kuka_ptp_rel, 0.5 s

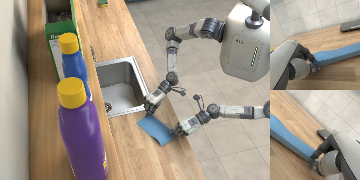R joints -30 54 -10 115 -35 -41 92, 397 -340 933, 46 -14 -88, 85 -24 47, 0, tips 14 36 125, 17 49 125, 6 45 63, -10 43 56, -22 42 51. L joints 36 7 -85 80 -35 -38 107, 438 -182 929, 31 -54 -78, -84 23 -49, 0, tips 16 -51 124, 16 -66 125, 6 -45 64, -10 -43 57, -22 -41 52. Torso joints 707. Camera 1344 211 2183, -60 -40 -70, -52 86 -5

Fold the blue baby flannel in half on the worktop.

R: PTP_REL {A1 -9.22, A2 5.01, A3 5.82, A4 7.73, A5 3.58, A6 -3.51, A7 1.21}
R: GRIP(17.7)
R: SET_thumb({thumb_x -1.4, thumb_y -25.9, thumb_z 5.1})
R: SET_index({index_x -5.0, index_y 34.0, index_z 6.4})
R: SET_middle({middle_x 0.0, middle_y -1.0, middle_z 9.3})
R: SET_ring({ring_x 0.6, ring_y -1.5, ring_z 7.0})
R: SET_little({little_x 0.5, little_y -2.1, little_z 6.5})
L: PTP_REL {A1 1.37, A2 3.69, A3 -1.16, A4 10.87, A5 9.26, A6 -6.80, A7 -6.71}
L: GRIP(17.9)
L: SET_thumb({thumb_x -0.3, thumb_y 28.0, thumb_z 1.5})
L: SET_index({index_x -1.2, index_y -8.2, index_z 1.2})
L: SET_middle({middle_x 0.0, middle_y 0.8, middle_z 6.9})
L: SET_ring({ring_x 0.1, ring_y 1.0, ring_z 5.8})
L: SET_little({little_x 0.2, little_y 1.5, little_z 4.1})
